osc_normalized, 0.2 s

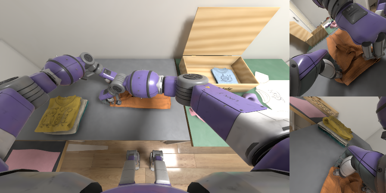R 374 215 18, 0 0 -100, 5 100 0, 3, tips 15 36 126, 21 56 126, 4 51 126, -13 47 122. L 504 205 19, 0 0 -100, 5 100 0, 0, tips 15 -37 126, 22 -51 126, 4 -52 126, -12 -51 122. Base. Head 0 62. Camera 124 -1 571, 47 0 -88, 0 -100 0

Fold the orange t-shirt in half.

[-0.001, -0.012, 0.002, 0.000, 0.000, 0.000, 1.00, 0.000, -0.012, -0.003, 0.001, -0.023, -0.004, 0.000, -0.007, -0.002, 0.000, 0.000, 0.000, -0.001, -0.012, -0.001, 0.000, 0.000, 0.000, 1.00, 0.003, -0.043, -0.019, -0.006, 0.020, -0.008, 0.000, -0.006, -0.001, 0.000, 0.010, 0.000, 0.000, 0.000, 0.000, 0.000, 0.000]
